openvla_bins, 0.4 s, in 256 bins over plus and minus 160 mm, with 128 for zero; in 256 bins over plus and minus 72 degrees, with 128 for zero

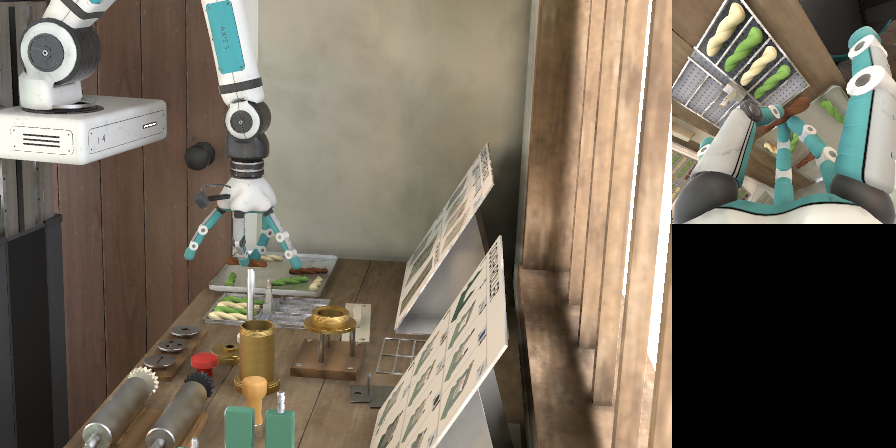R -162 59 1936, -3 97 24, 23 -23 95, 10, tips 0 -14 147, 98 -32 140, 8 10 146, -8 10 147, -101 -32 139. Base. Camera 1423, 2 -97 -24

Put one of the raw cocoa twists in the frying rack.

127 151 134 128 125 127 0 128 128 128 128 128 128 128 128 128 128 128 128 128 128 128 128 128 128
